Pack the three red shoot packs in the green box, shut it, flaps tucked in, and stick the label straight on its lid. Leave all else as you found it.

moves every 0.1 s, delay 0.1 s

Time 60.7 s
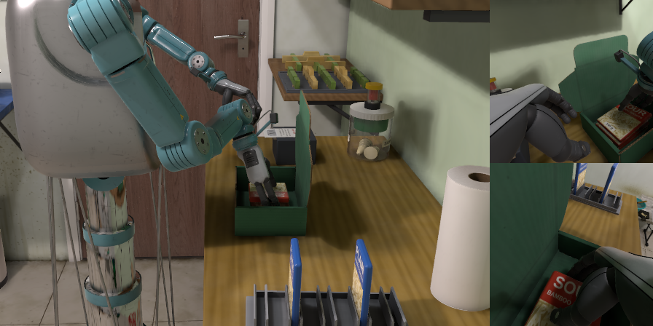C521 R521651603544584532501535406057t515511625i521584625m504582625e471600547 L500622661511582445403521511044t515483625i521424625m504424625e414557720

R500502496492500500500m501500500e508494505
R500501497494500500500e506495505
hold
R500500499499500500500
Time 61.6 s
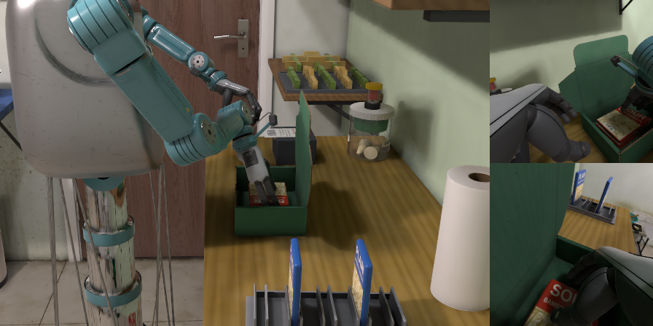C521 R521651601544587522502523403054t515512625i521580625m504581625e475597549 L500622661511582445403521511046t515484625i521423625m504423625e414557720

R497476503493488496500t500511500i500489500m500489500e508495496 L502502496501500499500
R499473502491485496500t500504500i500494500m500495500e502499497 L502503495
R500472502489482495500t500503500m500497500e488508499 L503504493502499498500
R502471501488481493500t500503499i500497499e477515499 L503505492502499498500
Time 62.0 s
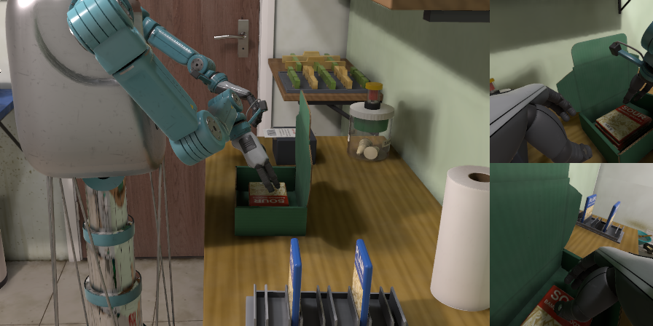C521 R520640602545587521522511403032t515523625i521569626m504570625e478595548 L501623659512583446403522511054t515488625i521419625m504419625e415559720

R504469499486480492500t500501500i500499500m500499500e481513495 L503506491502500498500
R506467497485478492500t500504499i500497499m500499499e494506490 L504507491502500498500
R507466497484476492500t501511498i500493499m500496499e505501484 L505507491502499498500
R507466498485475491500t500501500i500501500m500500501 L505507490502499498500
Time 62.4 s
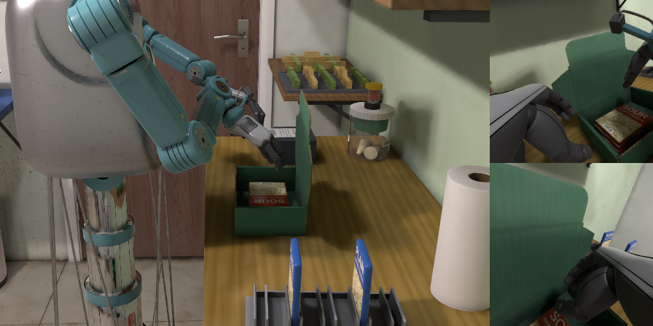C521 R522627601548586517551489415026t515526624i521566625m504568625e472600546 L503626655515584448404524511054t515488625i521419625m504419625e414565718

R506466498485476491500m500501501 L504507490502499497500
R506466498485476492500 L504507490502499497500
R507466498484476492500 L504507490502499498500
R507466498484476492500 L504508490503499498500
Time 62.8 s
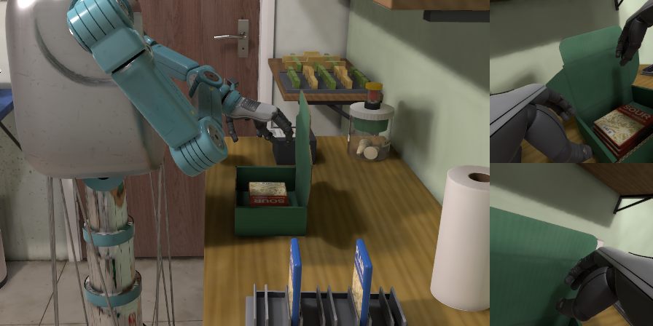C521 R525612600552584516575465444027t515526624i521568625m504568625e479597537 L505629651519585451404528511054t515488625i521419625m504419625e413573713

R506467498485476492500t500499500e513489475 L505507490503499498500
R506467498485476492500e507493474 L504507490502499498500
R510468498486478491500 L504509489502499497500
R516470498488481491500 L505513487503500497500
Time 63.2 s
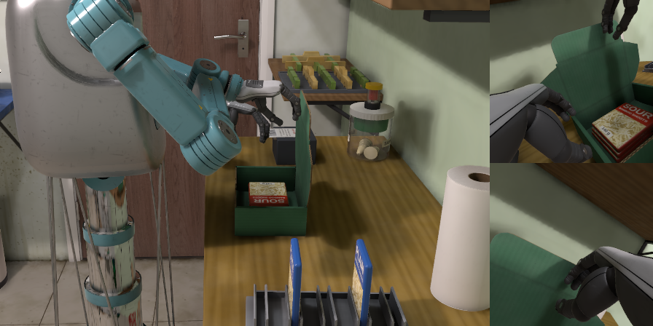C521 R528599600556581517583448478027t515526624i521568625m504568625e486591526 L506632648522586454405530510054t515488625i521419625m504419625e412581708

R522480499492487492500 L506515486503500497500
R526491500496494494500 L505517485503499497500
R520504500499498496500 L503515489
R510514500 L501512494
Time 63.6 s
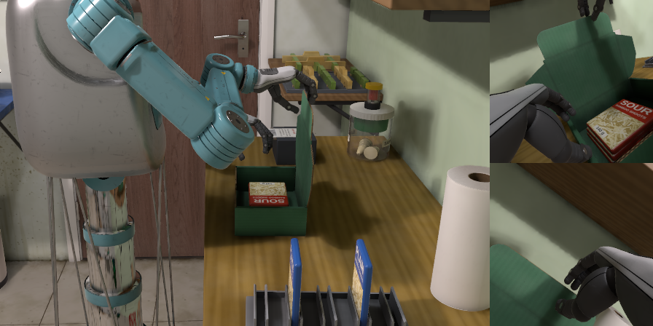C521 R538590599562576518578437502028t515526624i521568625m504568625e492584518 L509639641526587458406534511054t515488625i521419625m504419625e412589700

R504519500501500499500 L501509498
R501520500e496504498 L501507500
R500514500 L500504500
L500504500501500500500
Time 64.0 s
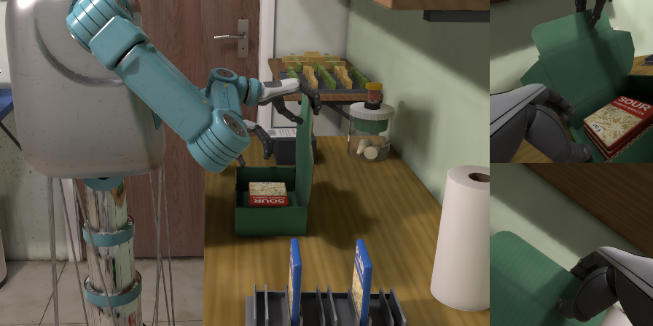C521 R539598599563575518577436501028t515526624i521568625m504568625e490586517 L509642640527587458407534511053t516487624i521419625m504419625e413592698

hold
L500503500t498501500
Rt500501500i500499500m500498500 Lt497501500
R499501500500500499500t500504500i500496500m500495500
R497501500500500497500m500495500
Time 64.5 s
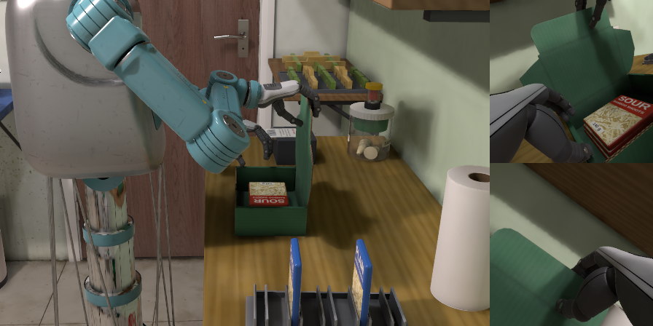C521 R539598599563575519577436501027t515526624i521568625m504567625e490586517 L509642640526587459406534511053t517487624i521419625m504419625e413592698

R496501500500500497500t500504500i500496500m500495500 Lt496501500
R496502500500500497500t500504500i500496500m500495500 Lt496502500
R496502500500500497500i500496500m500495500 Lt496502500
R496502500500500497500t500503500i500501500m500494500 Lt496502500
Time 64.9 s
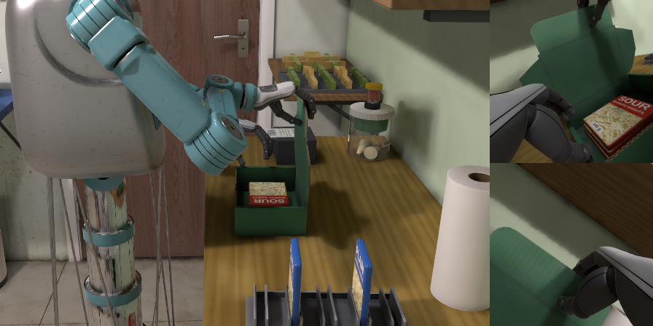C521 R538599599566573519574433501017t515530624i521563625m504562626e489587516 L509642640526587459406534511053t516487624i521419625m504419625e413592698

R496502500500500497500t500499500m500494500
R496502500500501497500m500494500 Lt496502500
R496502500500501497500m500494500 Lt496502500
R496502500500500497500t501510497i500493498m500497498
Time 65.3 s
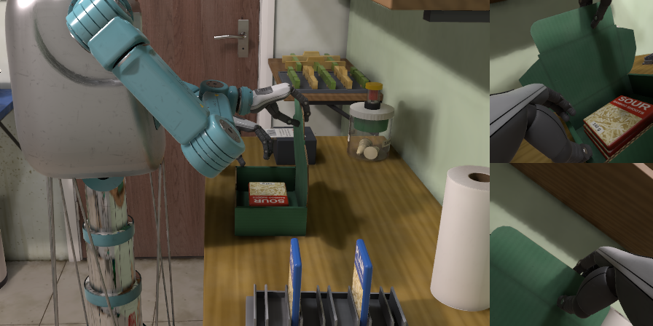C521 R536599599570569518570429500013t515531624i521565625m504554626e488588517 L509642640526587458406534511053t516487624i521419625m504419625e413592698

R496502500500500495500t502524492i499484495m500495496
R496503500500500493500t504534484i499477491m501491493
R496504500500500489500i499482492 Lt495502500
R495505500500500485500t504529486i499487495m501488494
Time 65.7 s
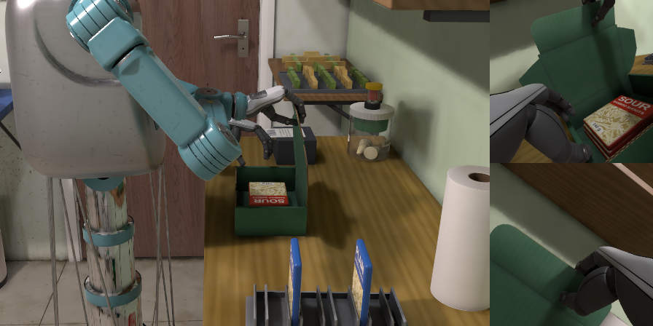C521 R534600599574565518566425501000t516538623i521555622m504552624e486590517 L509642640526587458406534511053t516487624i521419625m504419625e413592698

R494507500500500483500t503528486e495504503
R495509500500500482500m500488493e496504505
R497510500500500481500m499487492e495505507
R497511501500500482500e495506508 Lt496503500
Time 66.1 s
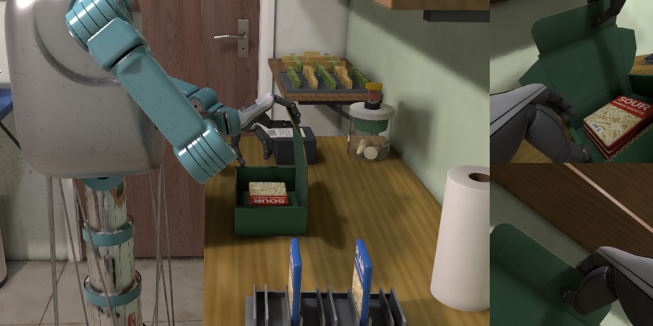C521 R532602599589543518543410500000t516540622i520555623m508552624e484592517 L509642640527587458406534511053t515487624i521419625m504419625e413592698

R498512501500500482500
R499513500500500482500
R500513499500500482500
R500513499500501483500t504524488i500486494
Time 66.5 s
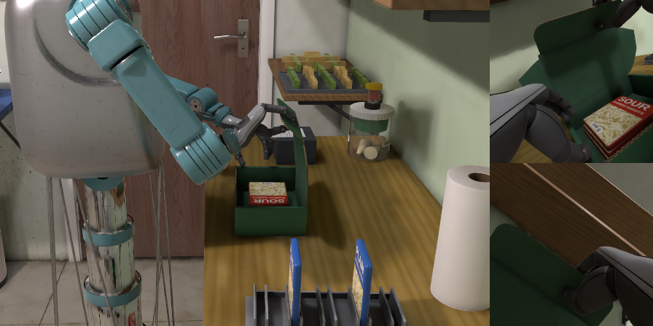C521 R530604599597517519517402500000t515542621i520556623m501553625e482594521 L509642640527587458406534511053t515487624i521419625m504419625e413592698

R501512500500501485500
R501511499500500487500t503523488i500485493m504484491
R502509499500500492500
Lt496504499
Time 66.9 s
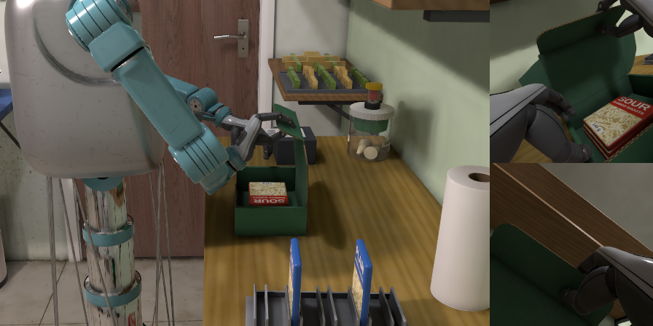C521 R530606599598495519495400500000t515543621i519556623m503554625e480596527 L509642640527587458406534511053t515487624i521419625m504419625e413592697

hold
R502505500
Rt502519491i501487494m500485492
R503503500499501506500t501508497i501494498m500494497 L500503501
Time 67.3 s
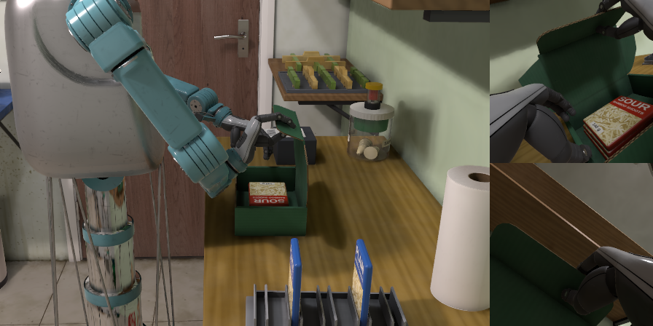C521 R530606599598493519493400500000t515543621i519556623m505554625e480596529 L509642640527587458406534511054t515488624i521419625m504419625e413592697

R504500500499500512500t500499500i500501500m499500500 L500502501t496504501
R504496500500500517500i499502500m497501500 L500500501t497504501
R503493500500501520500t500498500i499501500m499501500 L500499501
R503492498499501522500t500497500i499500500m500501499 L500498502
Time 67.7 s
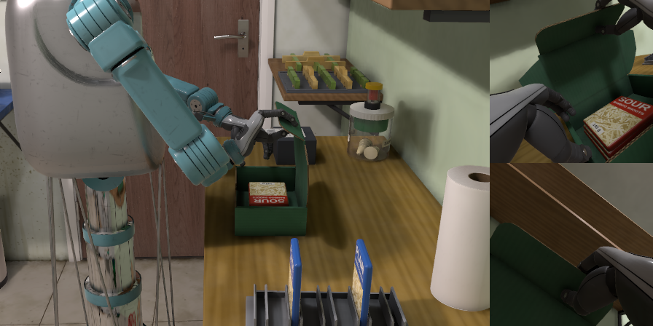C521 R530605599598507519507400500001t515542621i519559624m505557626e481596524 L509642640527587459406534511054t514488624i521419625m504419625e413592697

R503491495499500523500t500494500i499503500m500504499 L500496504
R503490485500500522500t500487502i501513501m500514499 L500493510t500500499
R503490474500500521500t500481503i501522501m500513500 L500490517t502497500
R503490469500500521500t500478502i501522501m500514500 L500489521t503497500
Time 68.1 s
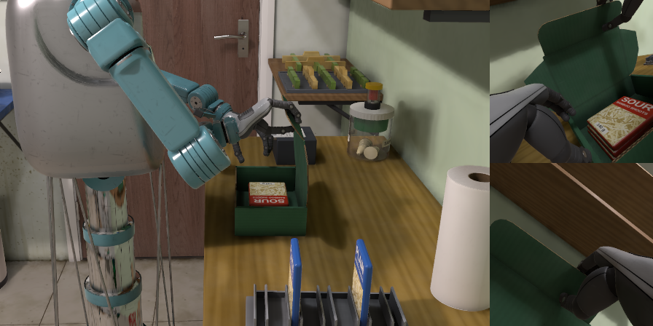C521 R531602595589542518543410501019t515533622i519567625m505565625e481594515 L509640643527587459406534511057t512490624i521419625m504419625e412590700

R504491468500500520500t500484501i502513500m499513500e503482465 L501489522500500499500
R505495468500500517500t500490500i502503500e503480466 L507487520502497496500
R508499466499501514500i502498500 L514485518504494493500
R510503466499501511500 L520483514506492490500
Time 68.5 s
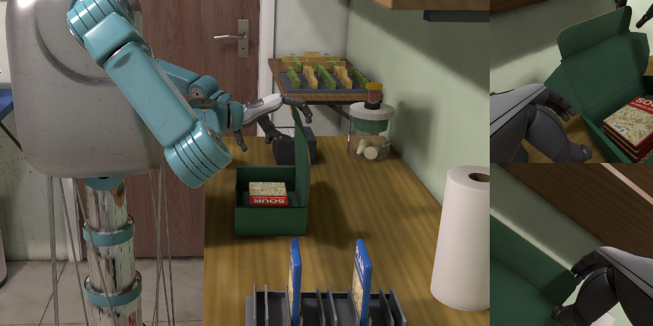C521 R532601581574565518566425501053t515514624i521583625m504580625e482586500 L511634652531587461408537509054t515488625i521419625m504419625e412584705

R511505467499501508500 L524482512508491488500
R511507468499501507500 L526483512509490487500
R512508469499501507500e495480474 L527483512508490487500
R514512473499501506500e497482480 L531484509507491489500e511521474
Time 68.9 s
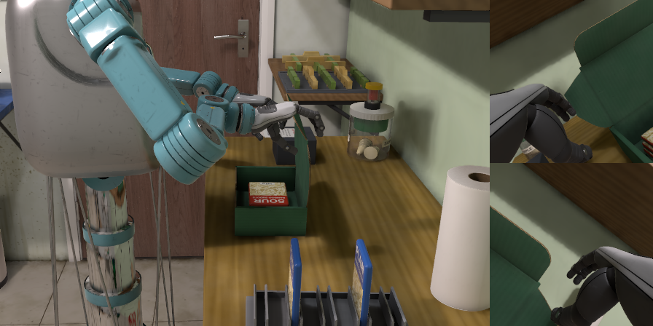C521 R537603567565574516575434501054t515513624i521582625m504581625e480579487 L522626658550583476415552502054t515488625i521419625m504419625e410592697

R517518478499501505500 L536486506506493491500e522516477
R520524486 L540488502504495494500e531509483
R522527495 L541491499e537503489
R519526500 L536494497e535498493
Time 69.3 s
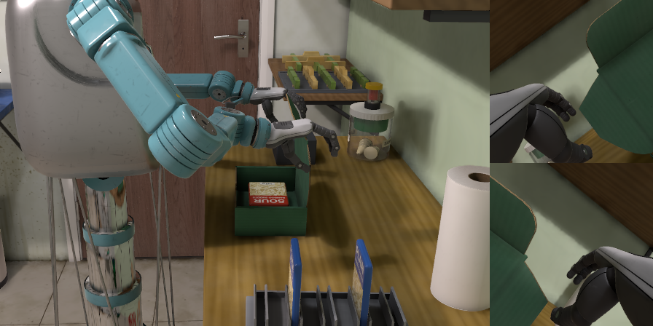C521 R544611559561578515579438501054t515513624i521582625m504581625e479573481 L538621661561578487421561499054t515488625i521419625m504419625e418599688

R515521500 L528496497
R508511500 L516497499
R502504500 L505499499
hold
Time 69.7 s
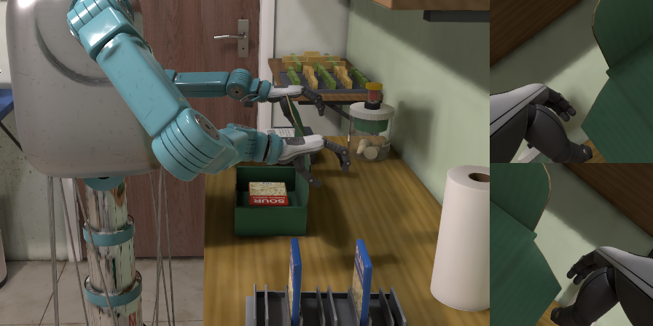C521 R550619559561578514579438501054t515513624i521582625m504581625e479576484 L549619660561578487421561499054t515488625i521419625m504419625e430598685

hold
hold
hold
R499500505 L499500496
R498499509 L498499492
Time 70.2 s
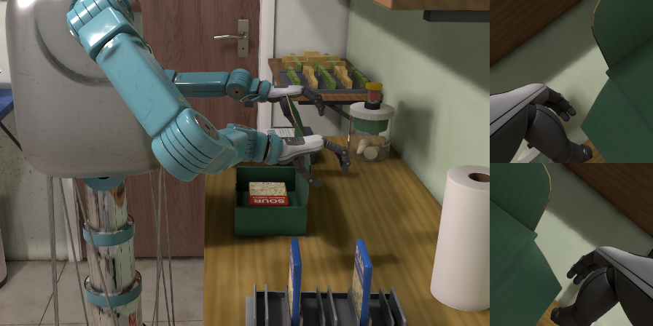C521 R549619559561578515579438501054t515513624i521582625m504581625e479576484 L549619660561578487421561499054t515488625i521419625m504419625e430598685

R497500510 L497500491
R496500509 L496500492
R494501508 L494500493
R493501507 L493501494
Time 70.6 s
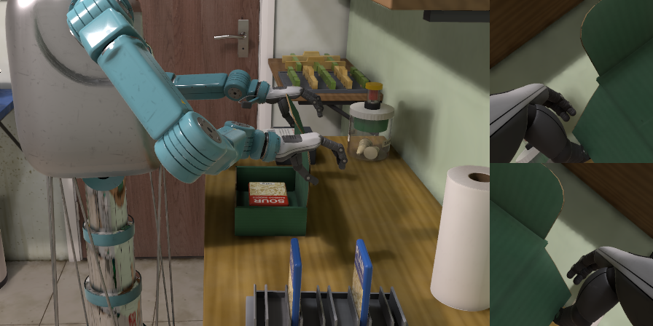C521 R548619563561578514579438501054t514513624i521582625m504581625e480578487 L547619657561578487421561499054t515488625i521419625m504419625e429600683

R491501506t503499501 L492502494
R490502506t505499501 L491502494t504500500
R489502507t507499501 L489502493t506500500
R487502508t509499501 L488502493t508500500
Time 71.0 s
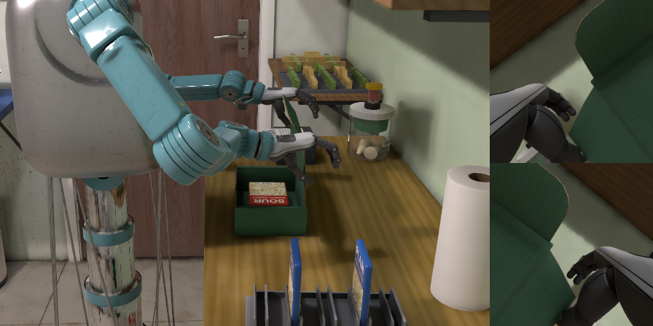C521 R545619564561578514578438502053t509513624i521582625m504581625e479579487 L543619655561578487421561499053t510487624i521419625m504419625e426601682

R485502509501499501500t511499501 L487502491499501500500t509500501
R484502511502498502500t513499501 L486502490499502501500t510501501
R486503513502495504500t513499500 L487502487498505503500t510501501
R489503515502491506500t511500500e504495498 L489503484497509506500t509501500
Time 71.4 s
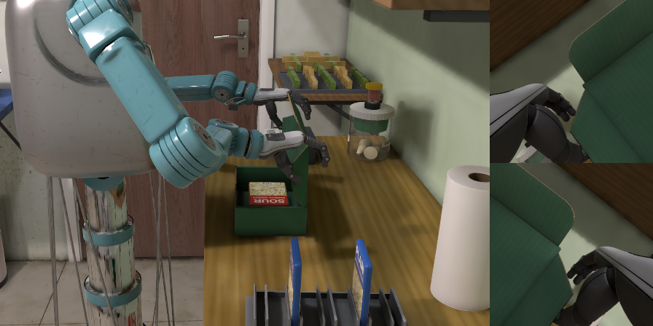C521 R539619567560579516579439503054t513512624i521582625m504581625e478581488 L538620653560579486421561501053t513487624i521419625m504419625e422601682

R493503517503488508500t507500500 L493503482497512508500
R496503518503486510500 L496504482497514510500
R497503517503485510500t501500500 L499503483497516511500t502500500
R499502516503485510500t500500501 L500503484497516510500t501499500
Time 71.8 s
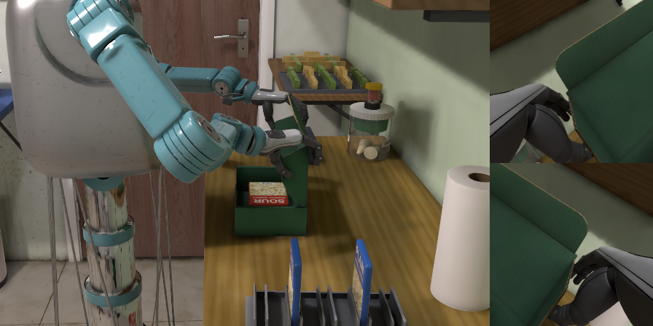C521 R535621574547584527584448515054t521512624i521582625m504581625e480578486 L534621645548584474416552512054t519488624i521419625m504419625e426594693

R500502514502486509500t499500500 L500502487497514509500t500499500
R499502514502488508500t499501500 L499502488497512508500
R500501509501493505500t498502499 L500501492t500498500
R500500503t498510499i500494500m500498500 L500500497499502502500t500497500
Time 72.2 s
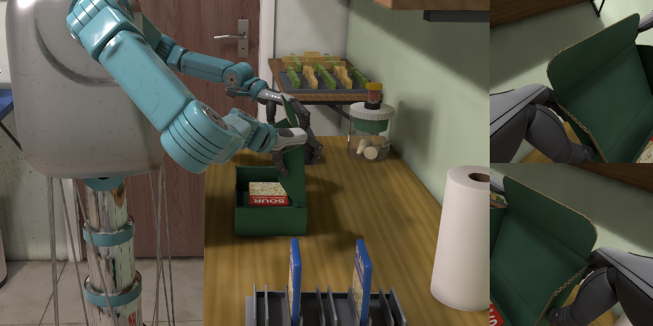C521 R534622580528588538586459531057t517510625i521582625m504581625e483573485 L534622639529588462414541529056t517490624i521419625m504419625e438581702

Rt499518498i500489499m500495499 Lt499497500
Rt501518498i499489499 Lt500496500
Rt501513499m500494500 Lt500496500
Rt502506499i500496500m500495500
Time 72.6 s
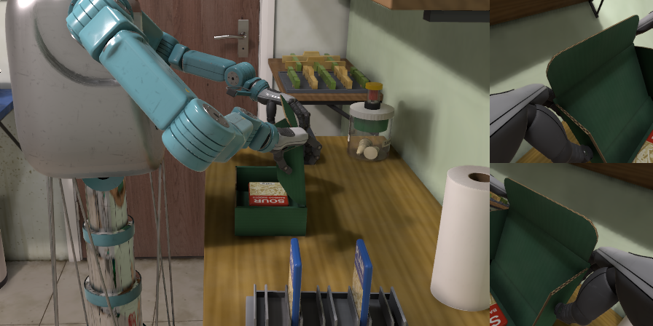C521 R534622581527588539586460532038t514522623i521572624m504577624e484572485 L533622638527588461413540530055t515489624i521419625m504419625e439580703

Rt501502500 Lt501496500
Rt501500500i500500501m500499500
R497502500m500500501 L498501500t500494500i500505500m500505500
R492505499t501499501i500502501m500502501 L493505500
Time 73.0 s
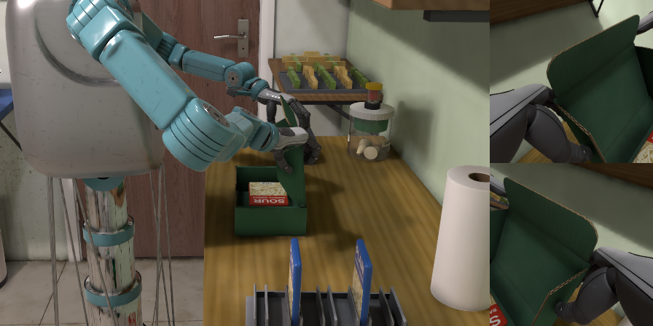C521 R534622581527588538586460532036t514521624i521572625m504573624e484572485 L533622638528588461413540530055t515489624i521419625m504419625e439580703

R488509499t501497501i500503500m500502501 L489508500i500505500
R487511500m500502500 L487510500t501500500i500501500m499500500
R487512501t502497500i500502500e495506500 L487511500t502486498i500509498m500504499
R487513500t502497500i501502500 L488513499t503474494i500517496m500509498
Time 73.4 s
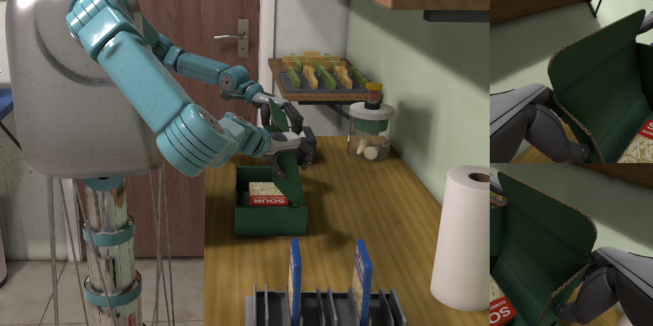C521 R529625580527588538586460532040t513519624i521575625m504575625e482574484 L529625638528588462413540530046t514484624i521424625m504423625e436581703

R487513500t503498500 L489513499t503470492i499519495m501511497
R489514500t503498500 L489515500t502484496i499512498m500505499
R491514501i500499500 L489517500t502496500m500504500
R491514501 L489519501t501503502i500505500m500501501
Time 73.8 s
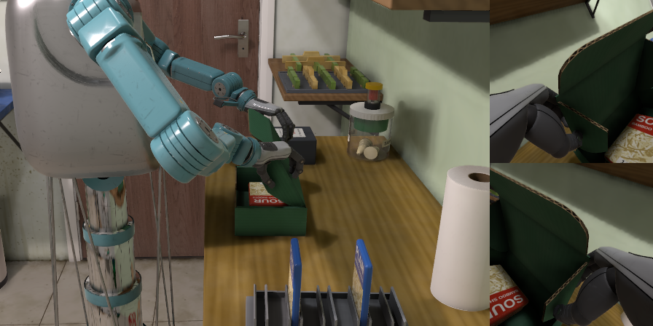C521 R525630580527588539586460532043t514518624i522576625m504575625e479577485 L525629638528588461414541529016t514464620i521433623m504433623e431583703

R492514500500500502500 L491519500501500502500t501506502i500503500m500500501
R493513500500500503500t503501500 L492518500501500504500t501506502i501501501m500498501
R495510500500500503500 L494514499t501506501i500499501m500498501
Rt503502501 L497509499500500502500t502505501m500498501
